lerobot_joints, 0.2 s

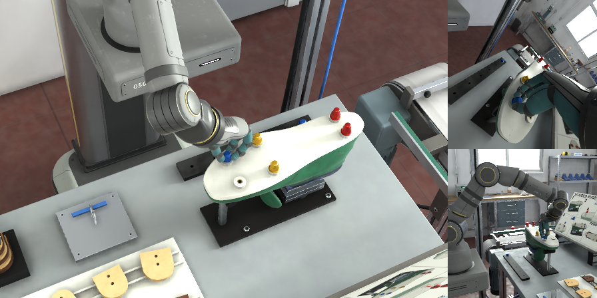R joints 21 27 9 90 33 76 -115, 474 0 194, 0 0 -100, -1 100 0, 8, tips 12 27 104, 20 46 105, 5 48 105. Torso joints 570. Base. Camera 1104 -370 1223, -51 29 -81, 44 90 5
{"j1.pos": 20.6, "j2.pos": 26.8, "j3.pos": 8.7, "j4.pos": 89.8, "j5.pos": 33.0, "j6.pos": 75.6, "j7.pos": -114.8, "grip.pos": 9, "thumb_x.pos": 11.6, "thumb_y.pos": 26.5, "thumb_z.pos": 104.2, "index_x.pos": 20.4, "index_y.pos": 45.5, "index_z.pos": 104.7, "middle_x.pos": 5.2, "middle_y.pos": 48.1, "middle_z.pos": 105.5, "t1.pos": 569.8, "forward.pos": 0.0, "left.pos": 0.0, "turn_left.pos": 0.0}

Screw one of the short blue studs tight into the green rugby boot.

{"j1.pos": 20.2, "j2.pos": 14.9, "j3.pos": 6.2, "j4.pos": 106.7, "j5.pos": 42.4, "j6.pos": 54.5, "j7.pos": -96.7, "grip.pos": 0, "thumb_x.pos": 12.1, "thumb_y.pos": 38.6, "thumb_z.pos": 100.3, "index_x.pos": 19.4, "index_y.pos": 42.0, "index_z.pos": 103.4, "middle_x.pos": 4.6, "middle_y.pos": 38.8, "middle_z.pos": 101.3, "t1.pos": 569.7, "forward.pos": 0.0, "left.pos": 0.0, "turn_left.pos": 0.0}
